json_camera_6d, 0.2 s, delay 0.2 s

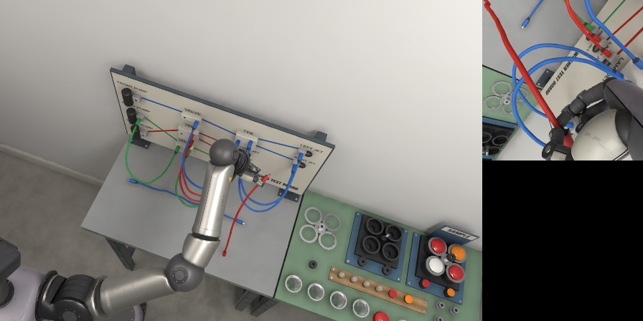R 57 65 1144, 76 53 37, -30 -22 93, 0, tips 14 31 90, 15 46 92, 6 38 53, -8 37 47. Base. Camera 1443, 11 -43 -89
{"arm": {"position": [0.057, 0.065, 1.144], "rotation": [-0.578, 0.816, 0.011, -0.300, -0.225, 0.927], "gripper": 0.000, "thumb": [0.014, 0.031, 0.090], "index": [0.015, 0.046, 0.092], "middle": [0.006, 0.038, 0.053], "ring": [-0.008, 0.037, 0.047]}, "base": [0.000, 0.000, 0.000]}

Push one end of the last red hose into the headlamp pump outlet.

{"arm": {"position": [-0.064, -0.014, 1.174], "rotation": [-0.310, 0.950, 0.049, -0.244, -0.130, 0.961], "gripper": 0.000, "thumb": [0.016, 0.039, 0.086], "index": [0.017, 0.038, 0.087], "middle": [0.006, 0.038, 0.053], "ring": [-0.008, 0.037, 0.047]}, "base": [0.000, 0.000, 0.000]}
